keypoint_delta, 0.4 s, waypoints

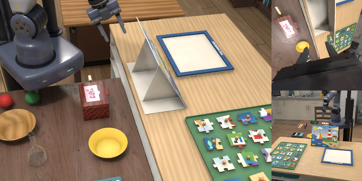R -52 690 1087, 41 91 -11, 89 -37 28, 60. Base. Camera 1011, 2 66 75, 100 -3 0

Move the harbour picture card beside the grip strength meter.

R600549610528493487522474473 B500500500
